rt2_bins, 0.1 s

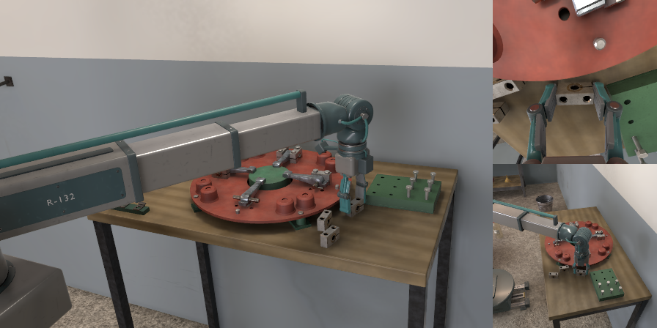R 712 -483 847, 0 0 -100, 94 -33 0, 49. Camera -374 -805 1468, 80 44 -41, 44 -89 -9

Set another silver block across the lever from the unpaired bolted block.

0 128 128 136 128 128 128 155
